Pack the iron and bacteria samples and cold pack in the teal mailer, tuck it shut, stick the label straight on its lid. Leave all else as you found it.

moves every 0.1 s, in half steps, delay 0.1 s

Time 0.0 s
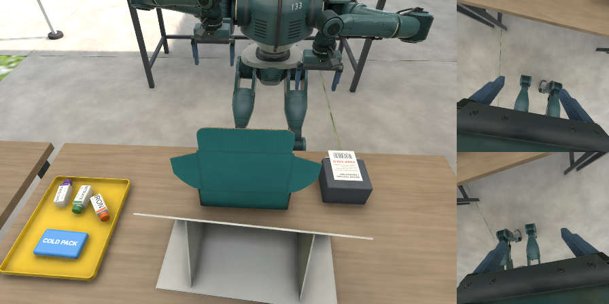C547 R486633479500600500401500510110e426590523 L571647461500600500401500510110e643603478

hold
L508500499
L520500498
L544500494
L573500491
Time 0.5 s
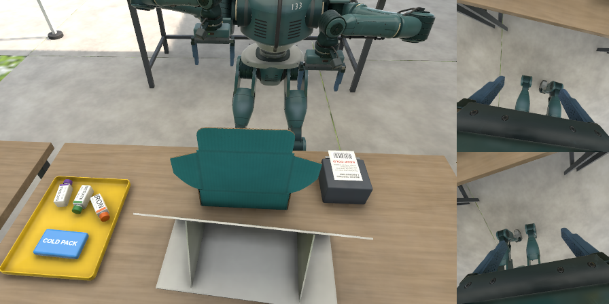C547 R486633479500600500401500510110e426590523 L575647460500600500401500511110e647604480

L599500488
L618500489
L616500489
L606500489
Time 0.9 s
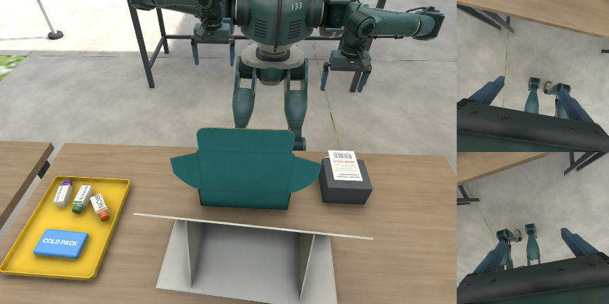C547 R486633479500600500401500510110e426590523 L598647458499600500401499511110e662608493

L581500490e536504547
L553500493
L527500498
L510500499
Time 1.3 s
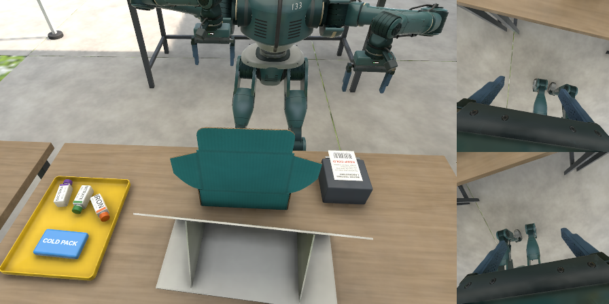C547 R486633479500600500401500510110e426590523 L610647457499600500401499511110e668609501

hold
hold
L500500500
B501499500
B504496502
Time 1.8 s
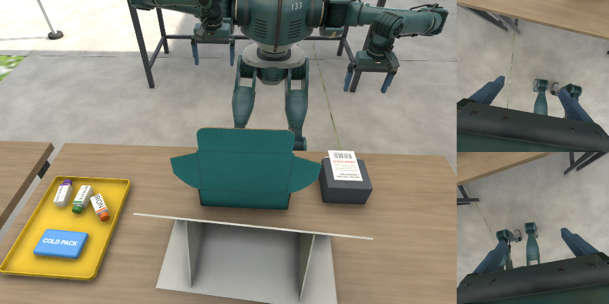C547 R486633479500600500401500510110e426590523 L611647457500600500401500511110e668609501

B508491503
B512486505
B516482506
B520479508
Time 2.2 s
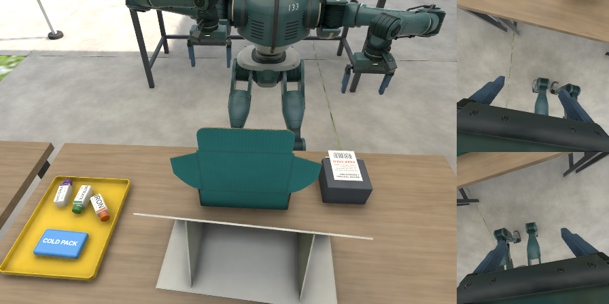C547 R481633474500600500400500509110e421590517 L606647453500600500400500509110e664609498

B524475509
B527472510
B529469511
B532466512
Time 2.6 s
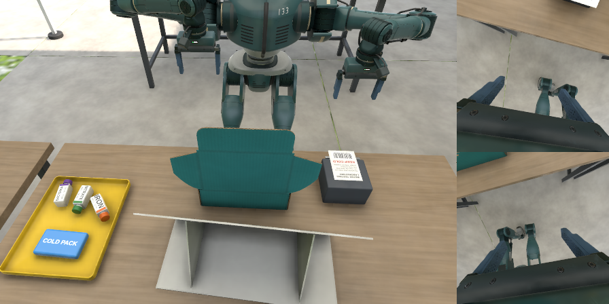C547 R471633463500600500400500506110e409590504 L597647445500600500400500506110e653609492

B534464513
B535463514
B536462514
B536461514
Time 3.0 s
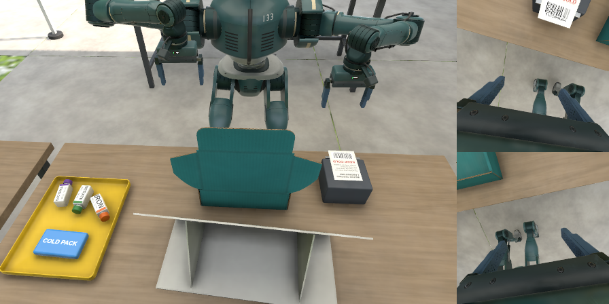C547 R459633447500600500400500502110e395590485 L585647434500600500400500502110e639609483

B537461514
B536462514
B535463513
B533464513
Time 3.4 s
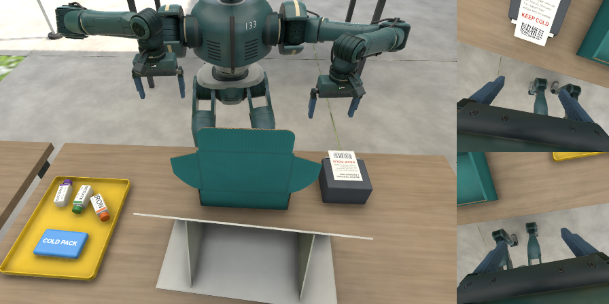C547 R446633430500600500400500498110e381590466 L572647422500600500400500498110e624609473

B532466512
B529469511
B527472510
B523476509
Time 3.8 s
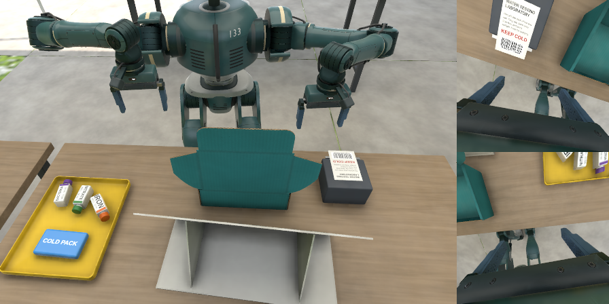C547 R435633415500600500400500495110e369590449 L562647412500600500400500495110e612609465

B520479508
B516483506
B512487505
B508491503
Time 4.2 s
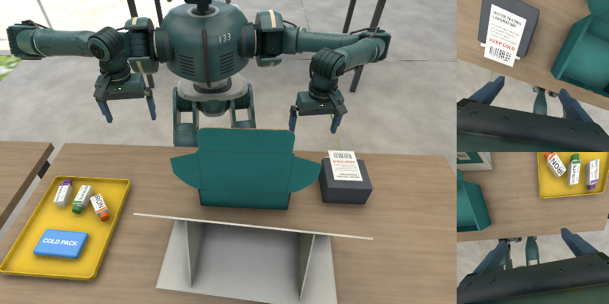C547 R430633407500600500400500493110e363590439 L557647406500600500400500493110e606609460

hold
hold
hold
hold
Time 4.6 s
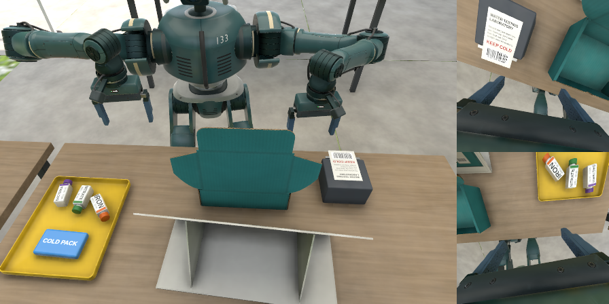C547 R430633406500600500400500493110e362590438 L556647406500600500400500493110e605609459

hold
R502504498503506495460
R505508495508512487460
R509516489517522475460
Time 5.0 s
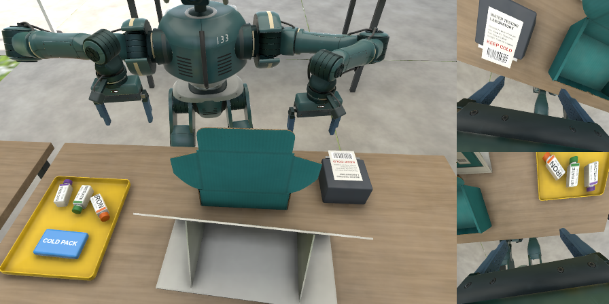C547 R430634405504600502400504497096e362591438 L556647405500600500400500493110e605609459

R512522484524534466464
R517524477530546457500
R522522473533554451500
R524516468535558451500
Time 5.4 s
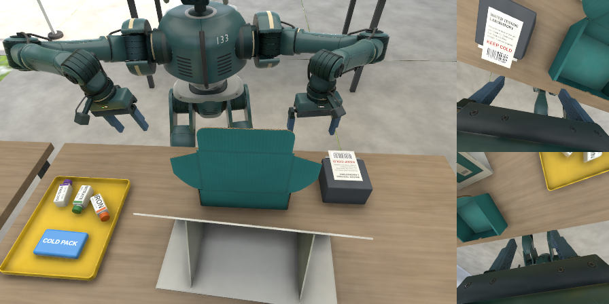C547 R434638401536592516410530531060e357600440 L556647405500600500400500493110e605609459

R526510468538560452500e480534519
R528502466540560454500e482530519
R527496464540560456500e484528518
R527490462543560460500
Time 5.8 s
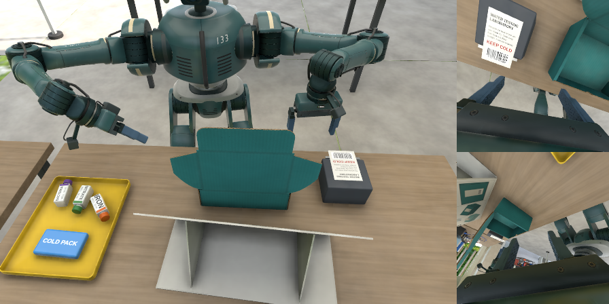C547 R438639395567572517440540569060e354605443 L556647405500600500400500493110e605609459

R529486460545558459500
R528480458549556459500
R526476458551554461500
R524472456553552460500
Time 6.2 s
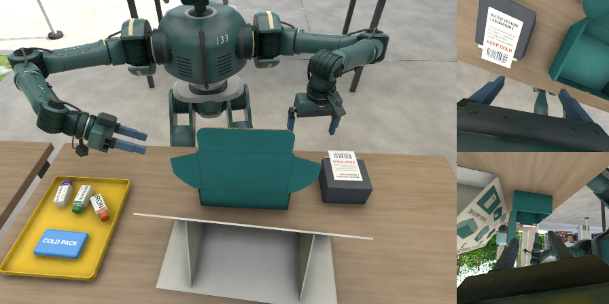C547 R445635385591542501491517598060e352611446 L556647405500600500400500493110e605609459

R522472456555550460500
R518472455557548462500
R516474455559546461500e498504502
R512476456561542461500e500502500
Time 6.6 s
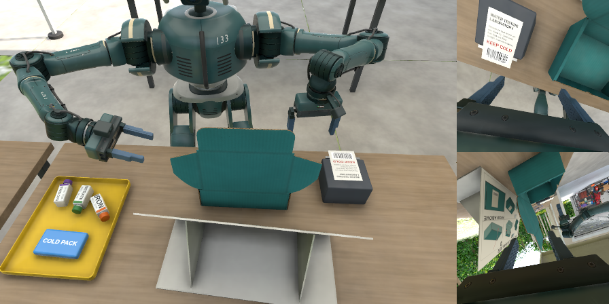C547 R449630376596519480525473593060e351614447 L556647405500600500400500493110e605609459

R508480454561540461500e502500498
R503486453563540461500e501508496
R502490455563540463500e503504495
R496498458565538463500
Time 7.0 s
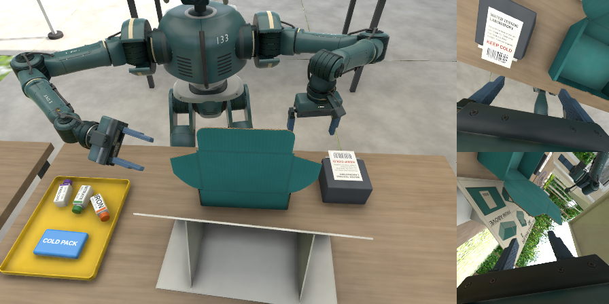C547 R450626366590507457534428560060e352614446 L556647405500600500400500493110e605609459

R492504459565538463500
R486512460566538464500
R483522462566540466500
R477530465566540466500
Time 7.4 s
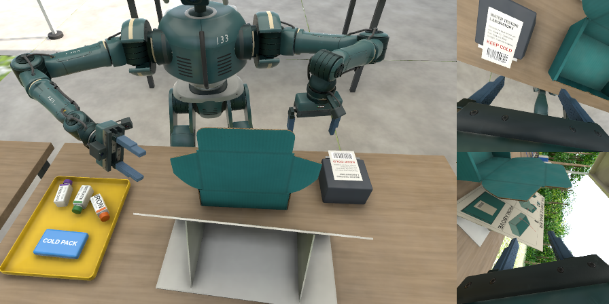C547 R448629357577510437521403510060e352614445 L556647405500600500400500493110e605609459

R473538469566542468500
R468546476565542471500
R463552481565544473500
R454556488565546477500
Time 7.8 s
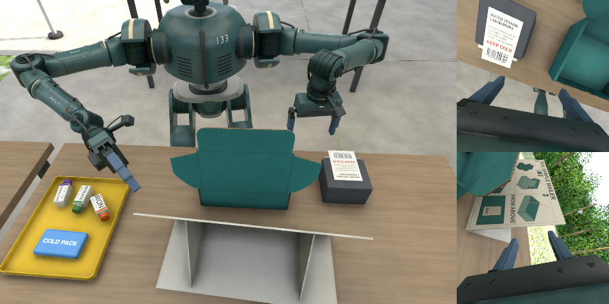C547 R441638352559529425494408461060e353614444 L556647405500600500400500493110e605609459

R449560495566548479500
R442562506566550481500
R437564513566550483500
R431560524567550487500
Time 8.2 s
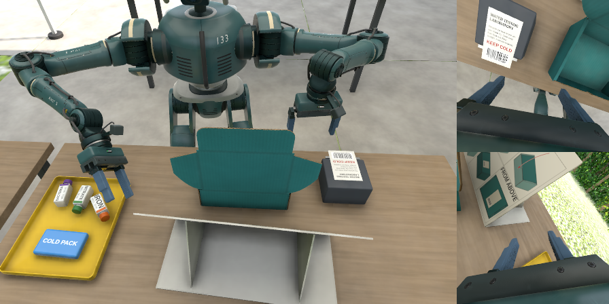C547 R429651353539558428462439431060e353612444 L556647405500600500400500493110e605609459

R428558532567552489500
R425550543567552489500
R424540551565550491500
R431528554559546492500
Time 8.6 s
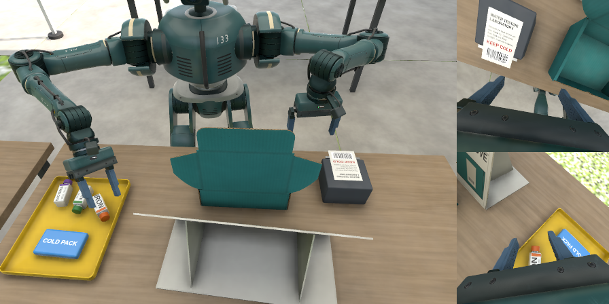C547 R413662362521585452432478431060e352611445 L556647405500600500400500493110e605609459

R442518549551538493500
R459508536536526495500
R475504522522516497500
R488502512512508498500
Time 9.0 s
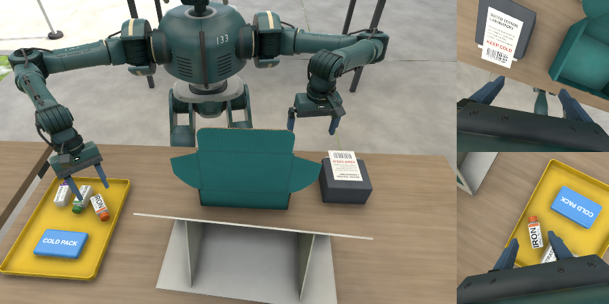C547 R404664370517595473418499443060e352611447 L556647405500600500400500493110e605609459

hold
hold
hold
R499510496
R501522494
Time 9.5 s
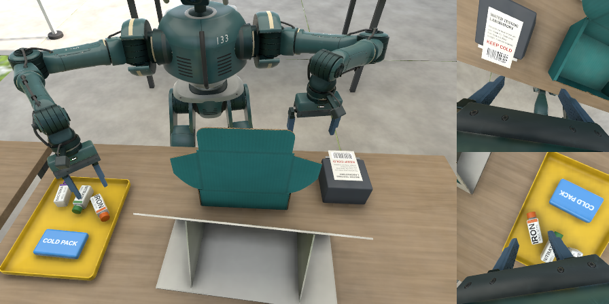C547 R404665370517595475417500444060e352611446 L556647405500600500400500493110e605609459

R503538492
R504550487e506506487
R504554487e508506485
R506548487e508508485
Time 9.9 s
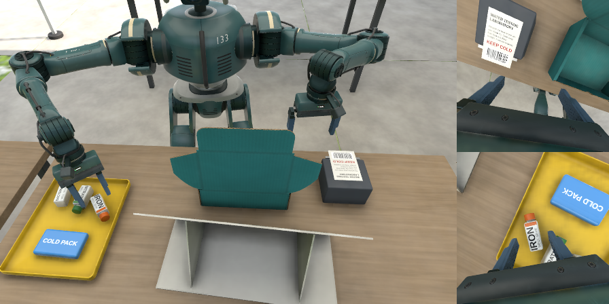C547 R405674368517595475417500444060e353612444 L556647405500600500400500493110e605609459

R505534491e507508489
R505520493e505506491
Re502500498
R500502498
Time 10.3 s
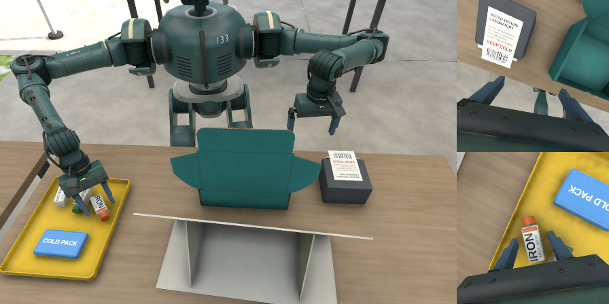C547 R405680366517595475417500444060e354613442 L556647405500600500400500493110e605609459

R500500500
R500502500500500500461
hold
R500500500
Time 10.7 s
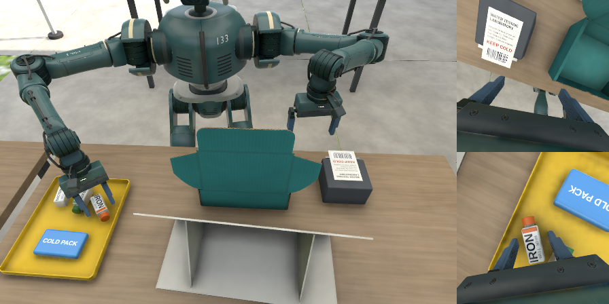C547 R405680366517595475417500444055e354613442 L556647405500600500400500493110e605610459

hold
hold
hold
hold
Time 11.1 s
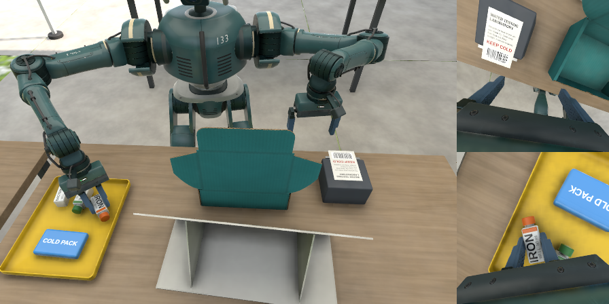C547 R405680366517595475417500444029e354613442 L556647405500600500400500493110e605610459

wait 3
R500492500
R500480500
R502462502
R509446505500502500500
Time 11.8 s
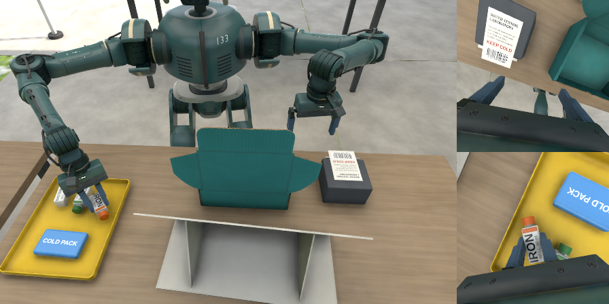C547 R406676366517595475417500444029e354612442 L556647405500600500400500493110e605610459

R537438519500510500500
R568442537500518500500
R590450548500522500500
R598458551502526500500e528468466
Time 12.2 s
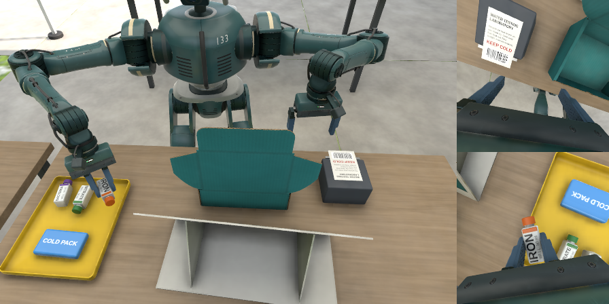C547 R418664373514595472411500454029e355609440 L556647405500600500400500493110e605610459

R602462552502528500500e538460456
R603462554500528500500
R604466552500528500500
R608468547502528500500
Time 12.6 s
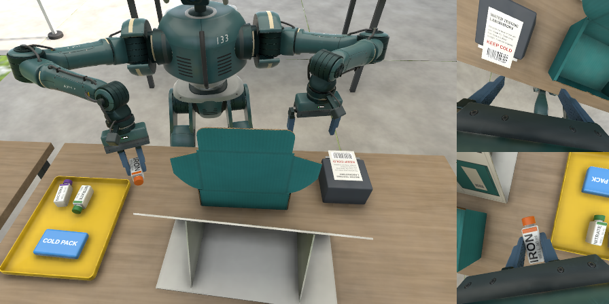C547 R439656384508595470404499473029e366600430 L556647405500600500400500493110e605609459

R611474539502526500500e590456437
R614478534500524498500e605456441
R616488524500524498500e616464445
R619496514500522500500e624474450
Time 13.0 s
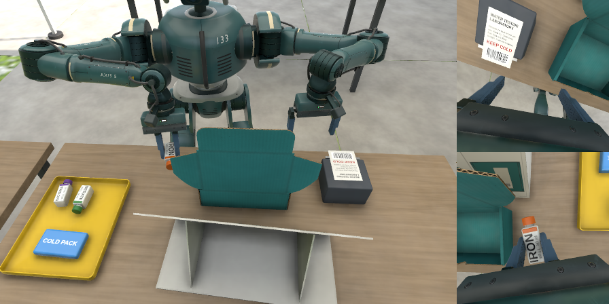C547 R463651391503595469400500491029e387592417 L556647405500600500400500493110e605609459

R621506499500520500500e629486458
R618512489500516498500e627498468
R603516486500512498500
R587516486500510498500
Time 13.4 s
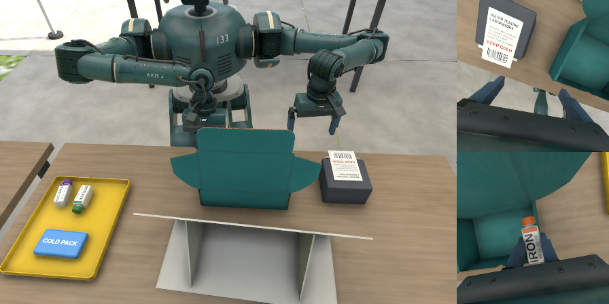C547 R487653390498595469400499503029e413590410 L556647405500600500400500493110e605609459

R561512489500508498500
R537506493
R516502496
R504500497500500500500
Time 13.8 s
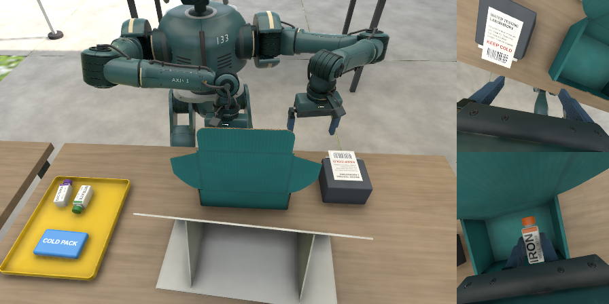C547 R497655388498595469400500507029e423592409 L556647405500600500400500493110e605609459

hold
hold
R502510498
R501522496
R503544494500498500500
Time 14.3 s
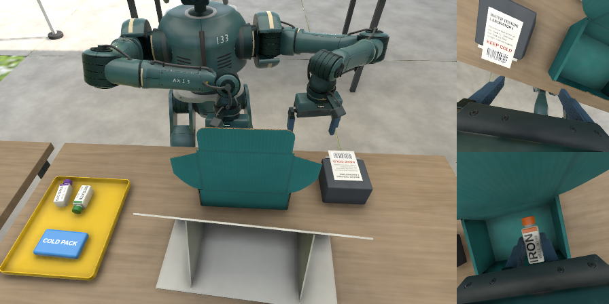C547 R497656388498595470400500507029e424593408 L556647405500600500400500493110e605609459

R501562492e507526493
R501582490
R501588490
R499570494
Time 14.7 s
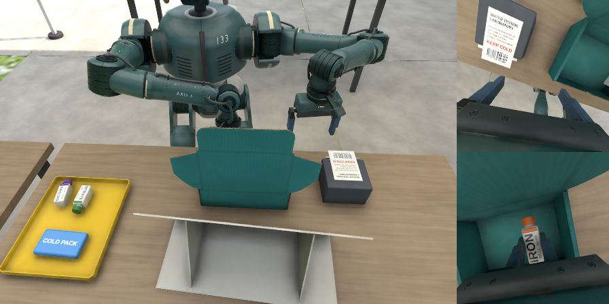C547 R497671386498595470400500506029e425601407 L556647405500600500400500493110e605609459

R500542498
R500520500
R500512500500500500510
hold
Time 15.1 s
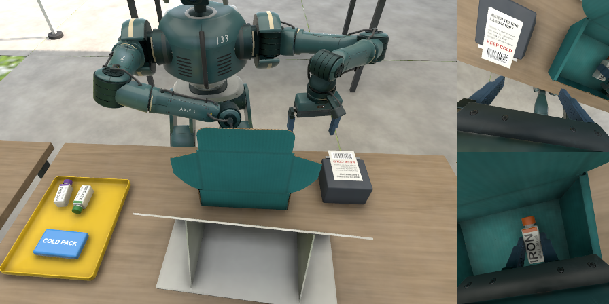C547 R497679386498595470400500506029e426605406 L556647405500600500400500493110e605609459

hold
hold
hold
hold
R500490502
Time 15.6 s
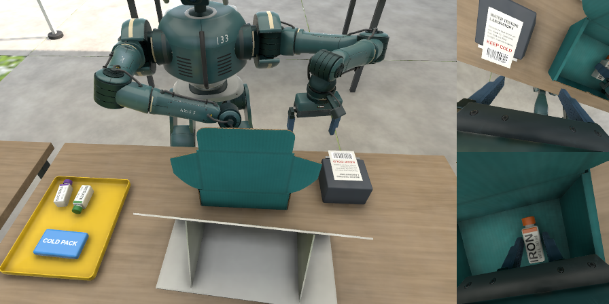C547 R497679386498595470400500506039e426605406 L556647405500600500400500493110e605609459

R501478504
R501456506e495472505
R499438510e493462507
R500428512e493458509
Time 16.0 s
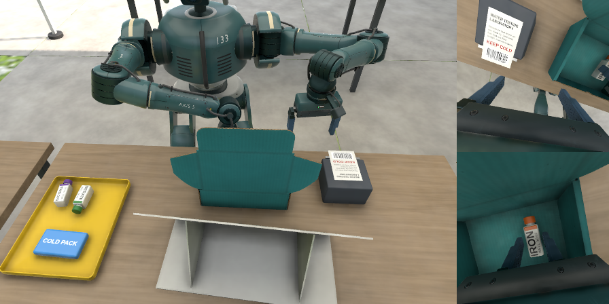C547 R497671387498595469400500506039e425600407 L556647405500600500400500493110e605609459

R501430510
R501446508
R501468504
R500486502
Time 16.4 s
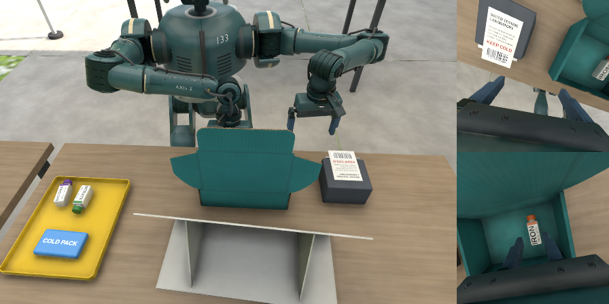C547 R497660389498595470400500506039e424595408 L556647405500600500400500493110e605609459

R500496500
hold
hold
R500496500 L500496500
R500484500e500480500 L500484500e500484500
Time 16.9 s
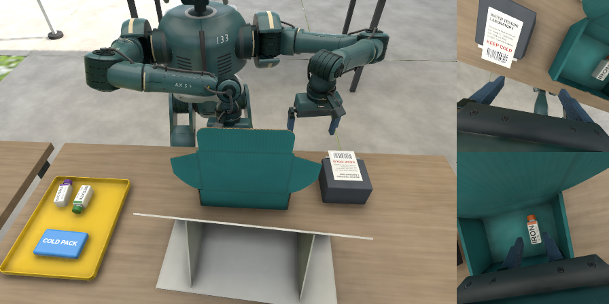C547 R497659389498595470400500506039e424594408 L556646405500600500400500493110e605609459

R500466500e500462500 L500466500e500466500
R500452500e500450500 L500452500e500452500
R500448500e498450502 L500446500e500450500
R500446500e498452502 L500446500e498452498
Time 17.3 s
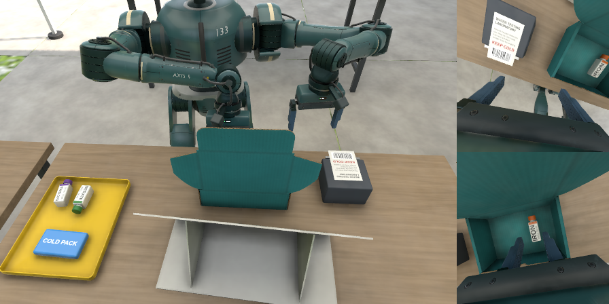C547 R497650389498595470400500506039e424585409 L556637405500600500400500493110e605600459

R500454500e498458500 L500454500e500458498
R500456500e500458500 L500458500e500458500
R500462500e500460500 L500462500e500458500
R500472500e500464498 L500470500e500462502
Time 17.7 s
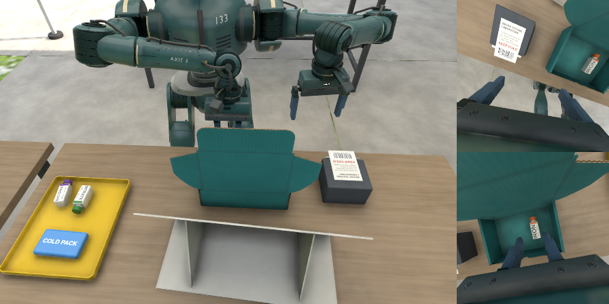C547 R497640389498595470400500506039e424576409 L556628405500600500400500493110e605591459

R500488500
R500498500
L500502500
hold
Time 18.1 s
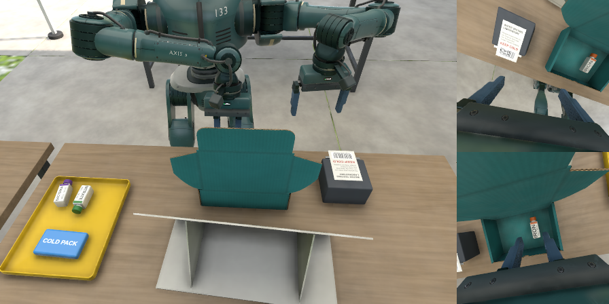C547 R497639389498595470400500506039e424573408 L556626405500600500400500493110e605589459

hold
R488502500500500500511
R469506498
R439512496500498500500
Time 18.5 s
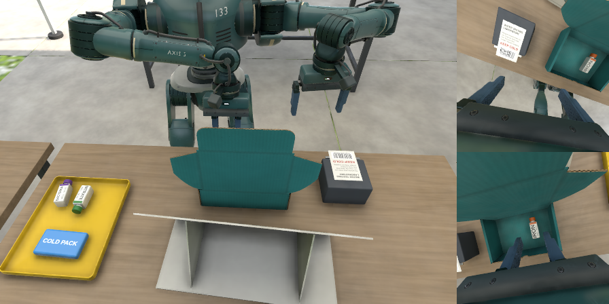C547 R496639389498595470400500506047e423573408 L556626405500600500400500493110e605589459

R415518496500496500500
R390522495500496500500e392504511
R378526495500496500500e382504523
R370526494500496500500
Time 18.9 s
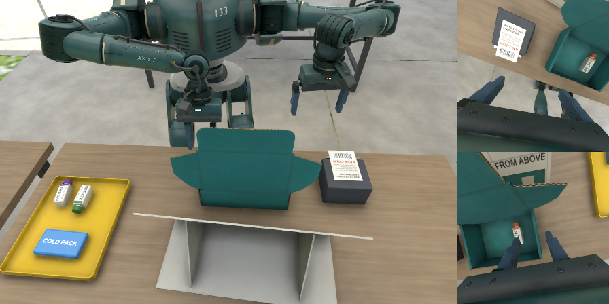C547 R473644388499595469400500503050e400575411 L556626405500600500400500493110e605589459

R370528494500496500500
R370526494500496500500
R372526494500496502500e388524564
R370528494500494502500e395524575
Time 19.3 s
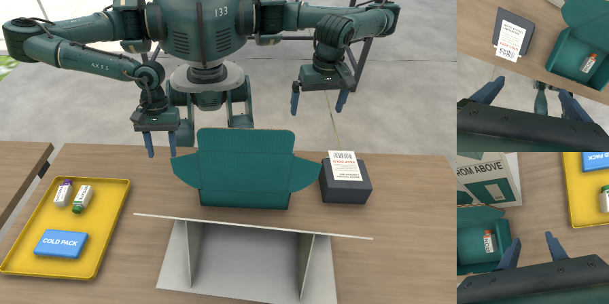C547 R446649386500595469400500500050e374580422 L556626405500600500400500493110e605589459

R372526494e403526584
R372526494500496500500e412534591
R372526492500496500500e423534596
R372526494500496500500
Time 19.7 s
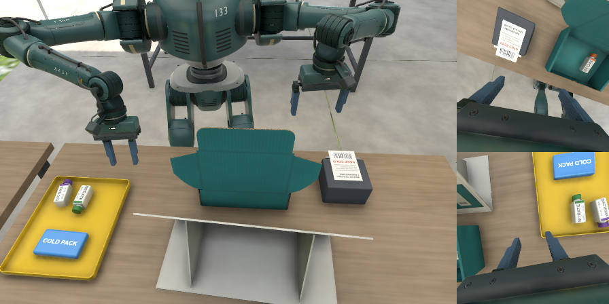C547 R419655385502595469400501496050e355587441 L556626405500600500400500493110e605589459

R372526494498496502500
R370528494498496502500
R372528494500496500500
R382524494500496500500
